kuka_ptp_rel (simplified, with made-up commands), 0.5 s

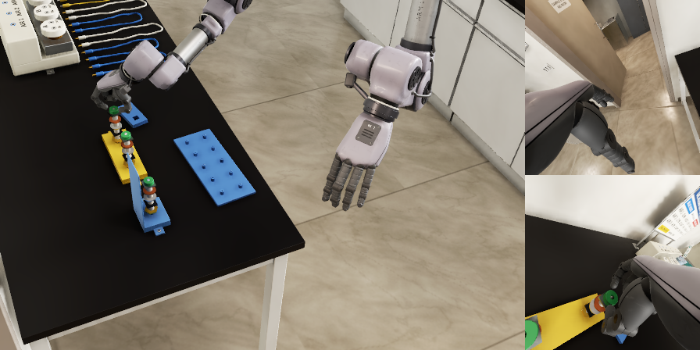R joints -8 11 82 -27 -71 91, 350 -454 129, -1 0 -100, 16 -99 0, 18, tips 14 23 108, 23 68 110, 5 44 66, -12 42 58, -27 39 53. L joints 13 7 122 7 -98 4, 494 297 420, 0 0 -100, -100 0 0, 96, tips 15 12 123, 26 -105 124, 5 -106 125, -16 -106 122, -40 -102 103. Torso joints 718. Base. Camera 1338 602 1285, -62 -36 -70, -55 84 5

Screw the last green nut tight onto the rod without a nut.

R: PTP_REL {A1 -10.19, A2 12.23, A3 7.48, A4 31.15, A5 30.76, A6 -56.88}
R: GRIP(17.0)
R: SET_middle({middle_x 0.0, middle_y -0.3, middle_z 4.6})
R: SET_ring({ring_x 0.2, ring_y -0.9, ring_z 4.2})
R: SET_little({little_x 0.4, little_y -0.4, little_z 4.5})
L: PTP_REL {A1 0.02, A2 0.06, A3 -0.01, A4 0.05, A5 0.00, A6 0.02}
